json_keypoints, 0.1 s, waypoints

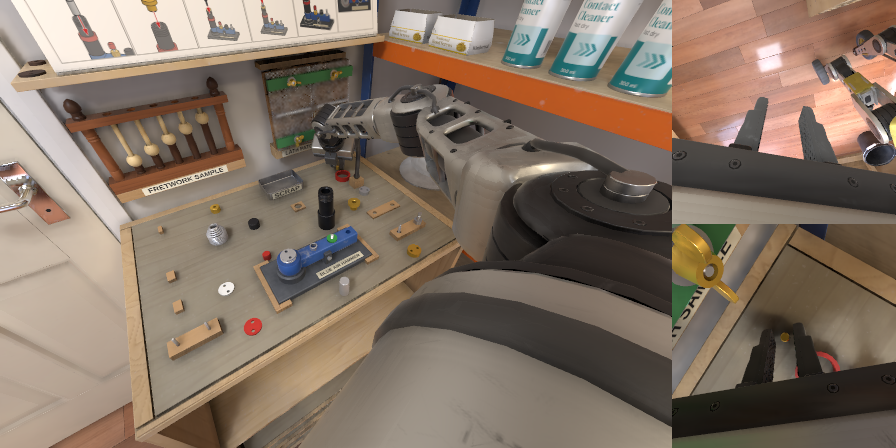R 566 -609 32, 26 -46 -85, -88 -48 -1, 21. L 311 309 239, 0 0 -100, -71 -70 0, 35. Base. Head -49 44. Camera 94 -62 468, 47 -54 -69, -75 -66 0
{"right": {"points": [534.8, -554.0, 133.7, 583.7, -599.7, 32.1, 547.8, -619.2, 31.8]}, "left": {"points": [310.0, 309.4, 359.1, 290.9, 289.9, 239.0, 330.1, 328.7, 239.1]}, "base": [0.0, 0.0, 0.000], "head": [-0.854, 0.768]}

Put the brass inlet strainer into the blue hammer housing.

{"right": {"points": [535.3, -555.7, 132.1, 577.4, -604.6, 30.0, 553.7, -617.2, 29.8]}, "left": {"points": [310.1, 309.2, 358.4, 291.2, 289.7, 238.4, 330.0, 328.7, 238.5]}, "head": [-0.849, 0.768]}
